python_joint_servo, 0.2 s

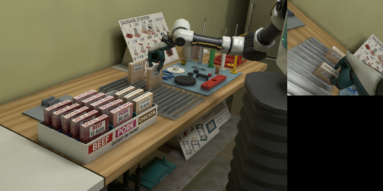R joints 4 50 92 31 -64 34, 458 -552 116, 0 0 -100, 87 -48 0, 9, tips 15 29 124, 15 64 126, 7 43 74, -10 40 66, -21 39 59. Torso joints 448. Base. Camera 384 1028 638, 7 -92 -39, -99 -10 6
arm.servo_j([0.074, 0.881, 1.603, 0.532, -1.113, 0.596])
arm.gripper.move(0.009)
arm.move_thumb(0.015, 0.029, 0.124)
arm.move_index(0.015, 0.064, 0.126)
arm.move_middle(0.007, 0.043, 0.074)
arm.move_ring(-0.010, 0.040, 0.066)
arm.move_little(-0.021, 0.039, 0.059)
torso.move(0.448)
base.move(0.000, 0.000, 0.000)

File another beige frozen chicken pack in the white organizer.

arm.servo_j([0.072, 0.884, 1.605, 0.534, -1.113, 0.598])
arm.gripper.move(0.000)
arm.move_thumb(0.016, 0.040, 0.121)
arm.move_index(0.017, 0.051, 0.122)
arm.move_middle(0.007, 0.043, 0.071)
arm.move_ring(-0.010, 0.040, 0.063)
arm.move_little(-0.021, 0.039, 0.057)
